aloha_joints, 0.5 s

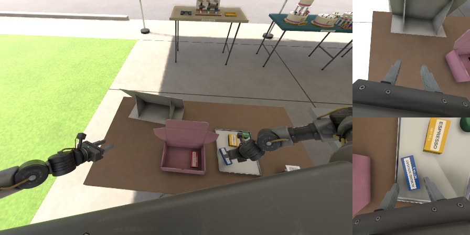R joints 58 62 -119 116 -24 -43 -62, 329 -379 868, 24 1 -97, 5 -100 1, 60. L joints 42 67 -89 116 0 -24 65, 469 296 980, 61 -43 -66, -57 -82 0, 48. Torso joints 928. Base. Head -10 54. Camera 121 -12 1615, 58 -10 -81, -17 -98 0
[0.725, 1.175, -1.546, 2.029, -0.008, -0.411, 1.131, 0.43, 1.010, 1.087, -2.071, 2.023, -0.425, -0.757, -1.081, 0.54, 0.928, 0.000, 0.000, 0.000, -0.175, 0.944]

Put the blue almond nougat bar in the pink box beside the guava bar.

[0.723, 1.175, -1.546, 2.027, -0.007, -0.411, 1.130, 0.43, 0.890, 0.978, -2.094, 1.806, -0.245, -0.682, -1.184, 0.54, 0.929, 0.000, 0.000, 0.000, -0.173, 0.943]
